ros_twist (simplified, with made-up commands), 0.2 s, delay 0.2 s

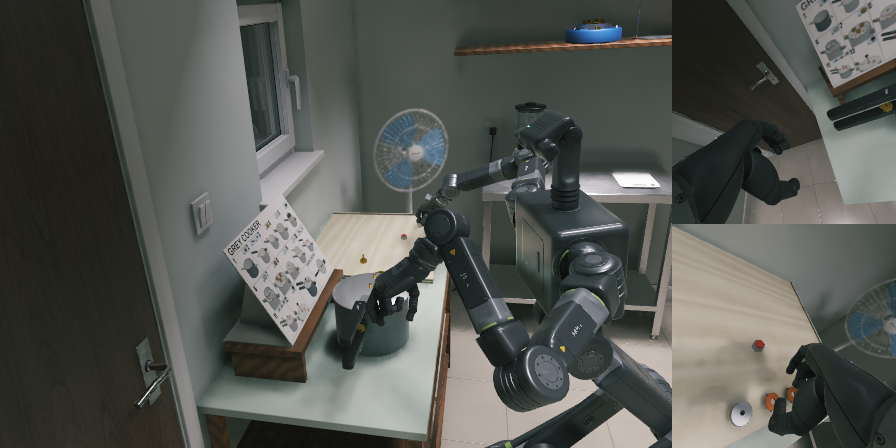R 223 -756 60, 1 -1 -100, 58 -82 2, 23, tips 16 20 106, 17 74 107, 6 44 74, -10 40 66, -21 39 60. L 458 259 305, 0 0 -100, -100 -2 0, 44, tips 15 -17 124, 24 -76 125, 6 -77 126, -10 -41 66, -21 -39 60. Base. Camera 545 1216 911, 2 -93 -38, -100 1 -7

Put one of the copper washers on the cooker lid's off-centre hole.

right_twist: {linear: {x: -0.024, y: -0.061, z: -0.026}, angular: {x: 0.00, y: 0.00, z: -0.07}}
right_gripper: {position: 0.023}
right_thumb: {thumb_x: 0.000, thumb_y: 0.000, thumb_z: 0.000}
right_index: {index_x: 0.000, index_y: 0.000, index_z: 0.000}
right_middle: {middle_x: 0.000, middle_y: 0.000, middle_z: 0.000}
right_ring: {ring_x: 0.000, ring_y: 0.000, ring_z: 0.000}
right_little: {little_x: 0.000, little_y: 0.000, little_z: 0.000}
left_twist: {linear: {x: 0.000, y: 0.000, z: 0.000}, angular: {x: 0.00, y: 0.00, z: 0.00}}
left_gripper: {position: 0.044}
left_thumb: {thumb_x: 0.000, thumb_y: 0.000, thumb_z: 0.000}
left_index: {index_x: 0.000, index_y: 0.000, index_z: 0.000}
left_middle: {middle_x: 0.000, middle_y: 0.000, middle_z: 0.000}
left_ring: {ring_x: 0.000, ring_y: 0.000, ring_z: 0.000}
left_little: {little_x: 0.000, little_y: 0.000, little_z: 0.000}
cmd_vel: {linear: {x: 0.000, y: 0.000}, angular: {z: 0.00}}
